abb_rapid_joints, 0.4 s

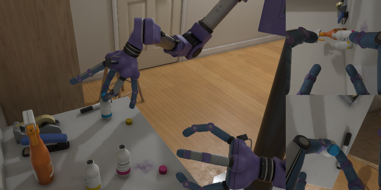R joints 22 27 97 45 -115 165, 670 -510 105, 41 -35 -84, -64 -77 0, 19, tips 0 -20 178, 126 0 173, 0 18 179, -116 0 177. L joints 37 -11 46 103 -74 -30, 765 -125 105, 34 -94 -3, -67 -22 -71, 92, tips 0 56 179, 55 0 179, 0 -56 179, -56 0 179. Camera 1252 100 623, -68 -51 -53, -60 80 -1
T_ROB_R: MoveAbsJ [22.5,26.8,97.5,44.7,-115.1,165.4], vmax, fine, tool0;
T_ROB_R: g_MoveTo 18.5;
T_ROB_R: Set_thumb [0.0,-19.8,178.2];
T_ROB_R: Set_index [125.7,-0.1,173.2];
T_ROB_R: Set_middle [0.1,18.4,178.9];
T_ROB_R: Set_ring [-115.9,0.1,177.2];
T_ROB_L: MoveAbsJ [37.2,-11.3,46.3,102.7,-73.6,-30.3], vmax, fine, tool0;
T_ROB_L: g_MoveTo 91.9;
T_ROB_L: Set_thumb [0.0,55.9,178.8];
T_ROB_L: Set_index [55.4,-0.1,178.9];
T_ROB_L: Set_middle [0.0,-55.7,179.2];
T_ROB_L: Set_ring [-56.0,-0.3,179.0];

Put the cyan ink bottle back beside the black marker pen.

T_ROB_R: MoveAbsJ [22.5,26.8,97.4,44.7,-115.1,165.3], vmax, fine, tool0;
T_ROB_R: g_MoveTo 38.2;
T_ROB_R: Set_thumb [0.0,-31.7,178.5];
T_ROB_R: Set_index [132.8,-0.1,168.1];
T_ROB_R: Set_middle [-0.3,31.6,178.2];
T_ROB_R: Set_ring [-125.9,0.1,172.2];
T_ROB_L: g_MoveTo 92.3;
T_ROB_L: Set_thumb [0.0,56.5,179.0];
T_ROB_L: Set_index [56.0,-0.3,178.4];
T_ROB_L: Set_middle [-0.1,-55.5,179.3];
T_ROB_L: Set_ring [-56.4,-0.1,178.7];
